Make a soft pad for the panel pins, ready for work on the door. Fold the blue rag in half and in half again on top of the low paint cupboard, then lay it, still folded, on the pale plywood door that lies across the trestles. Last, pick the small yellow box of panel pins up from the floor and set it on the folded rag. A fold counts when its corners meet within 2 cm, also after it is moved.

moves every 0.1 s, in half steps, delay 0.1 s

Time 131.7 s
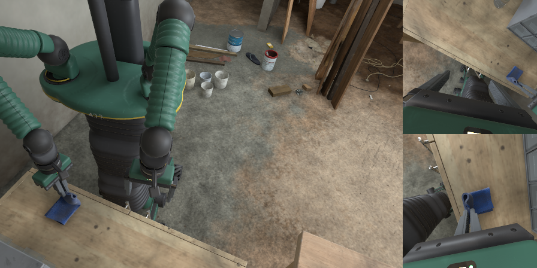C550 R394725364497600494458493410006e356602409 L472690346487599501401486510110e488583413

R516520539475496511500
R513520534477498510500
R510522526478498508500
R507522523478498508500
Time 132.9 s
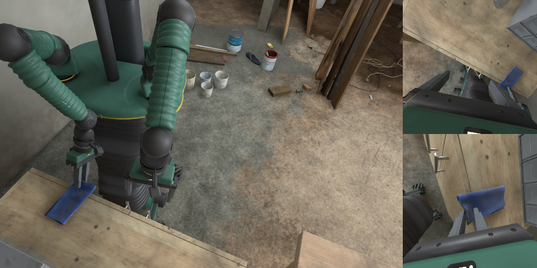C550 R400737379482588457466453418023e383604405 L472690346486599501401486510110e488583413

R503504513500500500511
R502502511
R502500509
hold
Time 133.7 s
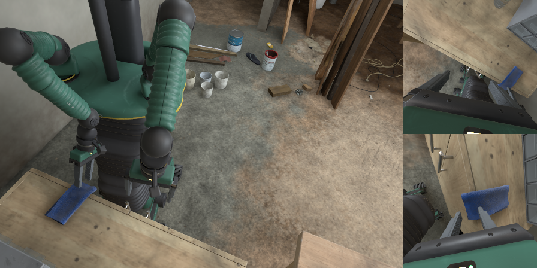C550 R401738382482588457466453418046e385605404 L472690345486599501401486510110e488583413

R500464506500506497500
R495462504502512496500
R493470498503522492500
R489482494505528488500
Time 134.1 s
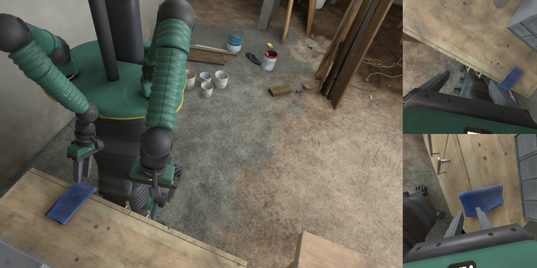C550 R401731382482589458460455420036e383599409 L472690346486599501401486510110e488583413

R488490489505532488500
R486494491505534488500
R488492489504534486500
R486492491505532485500
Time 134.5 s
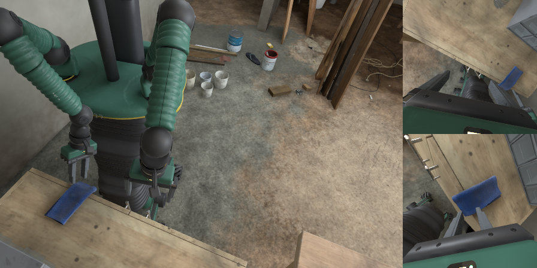C550 R399730380481592466438462431036e379596411 L472690345486599501401486510110e488583413

R489492491505532485500
R489492491505532488500
R488492489505532488500e470502499
R489492491505532488500
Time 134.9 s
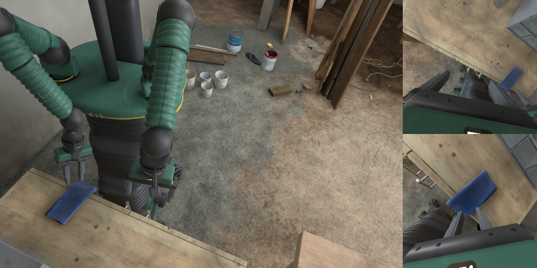C550 R397728377484595474420472446036e374595412 L472690346486599501401486510110e488583413

R486492491504534486500
R488492489504534486500
R489492491507532486500
R489492491507532486500
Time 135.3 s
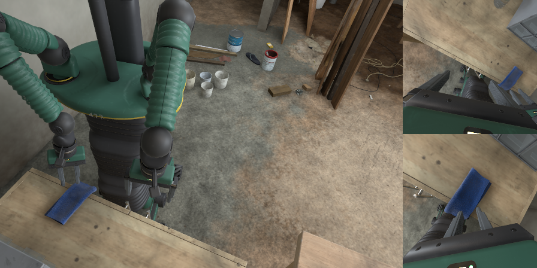C550 R395727375488597481407482467036e368595413 L472690346486599501401486510110e488583413

R489492491504532486500
R491492489504532486500
R489492491505532488500
R488492489505534488500
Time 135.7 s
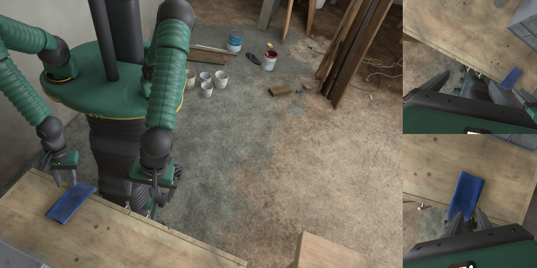C550 R393726372494599487401492490036e363596413 L472690346486599501401486510110e488583413

R491492489504534486500
R490492488504532486500
R488492489507532486500e462514499
R490492488507532486500e462514499
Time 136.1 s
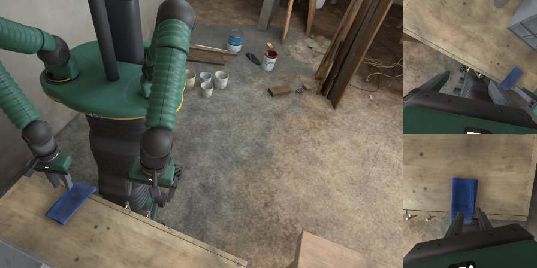C550 R391725370500600491401501512036e357597413 L472690345486599501401486510110e488583413

R491492489504532486500e467512502
R491490489504532486500
R492492491504526489500
R495494494503520492500
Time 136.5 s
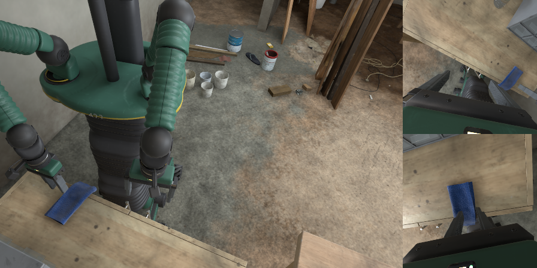C550 R389723367509599494408510538036e350599414 L472690346486599501401486510110e488584413

R497496497
hold
hold
hold
R498510501501502504497
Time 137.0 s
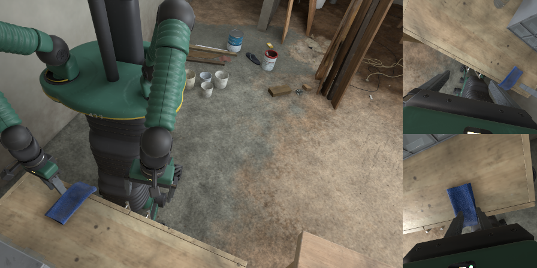C550 R389723366511599495411512543036e348600414 L472690345486599501401486510110e488583413

R497526500505502512497
R497540497507500518500
R499548496509498519500
R499544498507500515500
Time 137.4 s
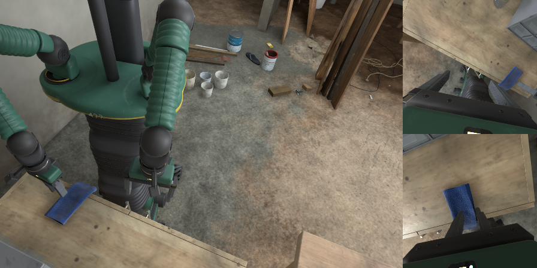C550 R388727365506600498411506544033e353603409 L472690346487599501401487510110e488583413

R498534501
R498526501500500503500
R500520503
R500510503
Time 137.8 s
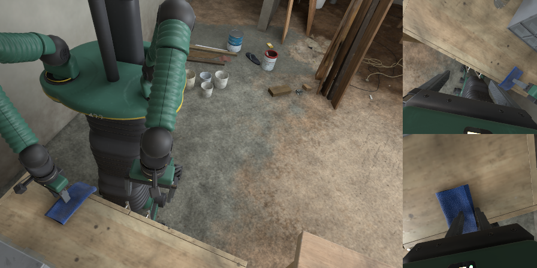C550 R388737365497600502410497544033e358609403 L472690345486599501401486510110e488583413

hold
hold
R501500502
R503500500500500500496
R504500499
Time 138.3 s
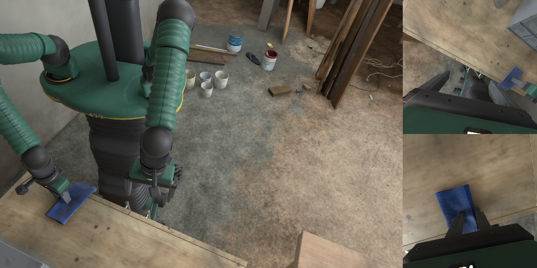C550 R388738365497600502410497544033e359610403 L472690346486599501401486510110e488583413

R506500498500500500491
R506500500
R506500500500500500494
R506500498
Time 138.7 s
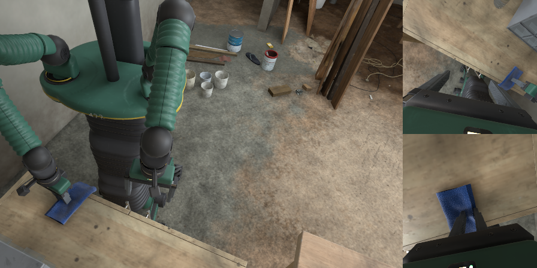C550 R390739364497600502410496544023e359610402 L472690346486599501401486510110e488583413

R504500499500500500494
R506498498
R504500499500500500494
R506500500500498500495
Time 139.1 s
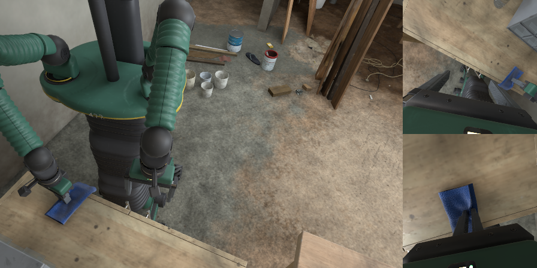C550 R391739363497600502411496545011e360611402 L472690346486599501401486510110e488583413

hold
hold
hold
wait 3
R500492503496500493500e478498506
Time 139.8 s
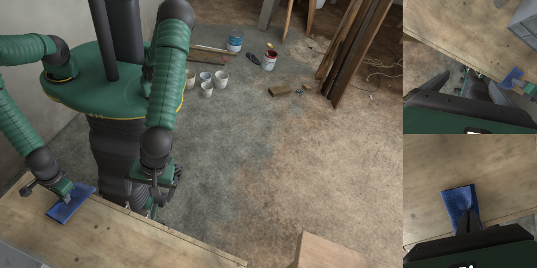C550 R391738363496600502410496544003e361611402 L472690346486599501401486510110e488584413

R498480501494500487500
R496470501491500481500
R494466502489500478500
R488476505488500474500
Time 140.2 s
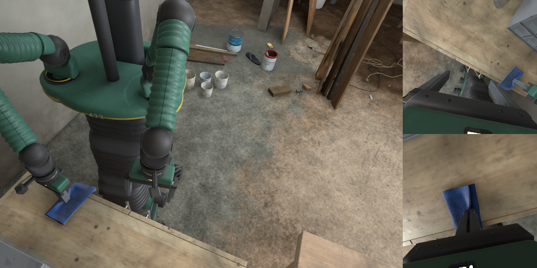C550 R392736363502600499410503544003e355608405 L472690345486599501401486510110e488583413

R482490507488500474500
R484504506495500488500
R490514504505500509500
R498520501513500524500
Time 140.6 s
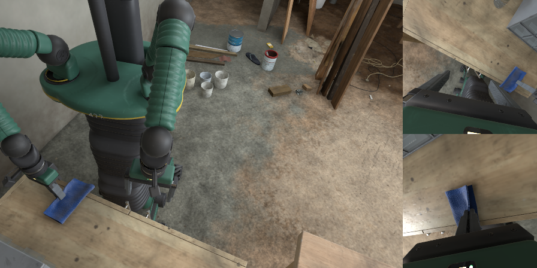C550 R389733364519598490412521543003e344606410 L472690346486599501401486510110e488583413

R503520503514500528500
R503516503511500525500
R500510503509500519500
R497504503505500512500
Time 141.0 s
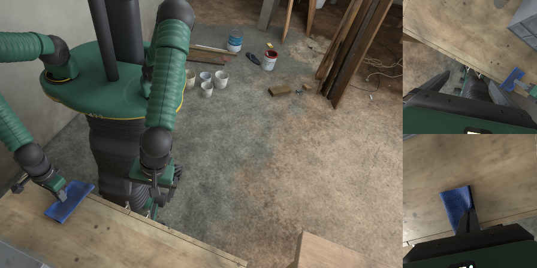C550 R389737364502600500410502544003e356609404 L472690345486599501401486510110e488583413

hold
hold
hold
R498500501
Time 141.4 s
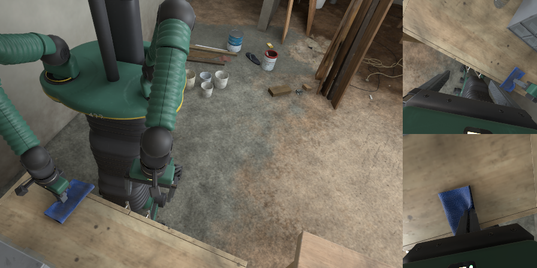C550 R388738364497600502410496544003e359610402 L472690346486599501401486510110e488583413

R497500503500500500509
R494500505
R490498506500500500513
R485498507
R487498509499500498510
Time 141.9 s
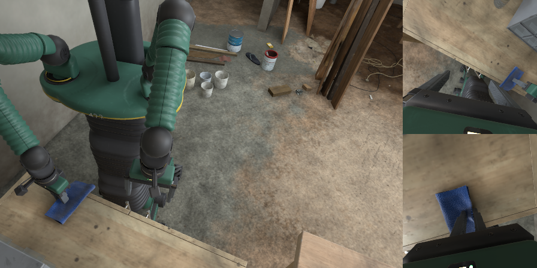C550 R388738364497600502410496544022e358610403 L472690345486599501401486510110e488583413

R487498509
R488498508500500500510
R490498506
R493498504
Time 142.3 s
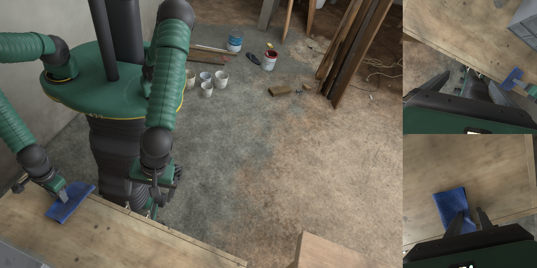C550 R385738365497600501410497544039e357609404 L472690346486599501401486510110e488583413

hold
R497496503
R498488504e491500502
R498478504
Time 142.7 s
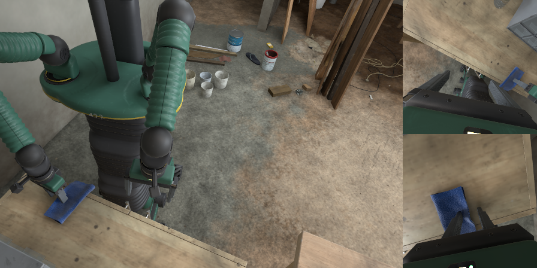C550 R384738366497600502410497544042e356608404 L472690346486599501401486510110e488583413

R500468503
R501460504
R504452510
R505448515
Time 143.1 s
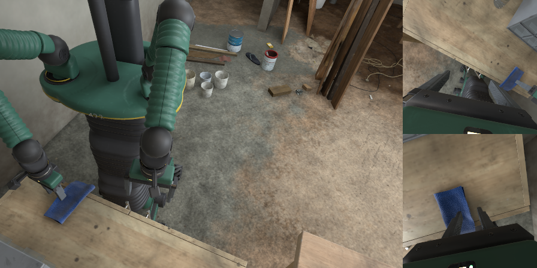C550 R384732366497600502410497544042e355605407 L472690345486599501401486510110e488583413

R505456515
R504470510
R502484506
hold
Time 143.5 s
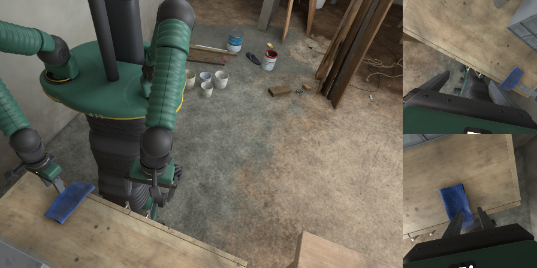C550 R385724368497600501410497544042e355599412 L472690346486599501401486510110e488583413

hold
hold
R501498504498494504540
R504500507497484508540
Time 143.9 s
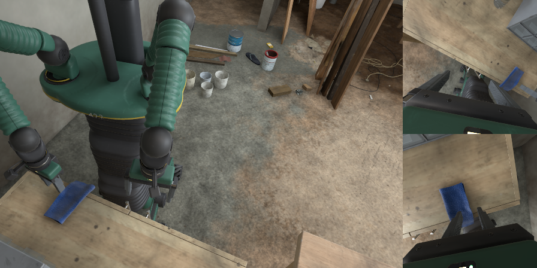C550 R386723368497600502410497544042e355599412 L472690345486599501401486510110e488583413

R508500509496476511540
R509500511496470514500
R508500512495466515500e529496496
R509500511493466517500
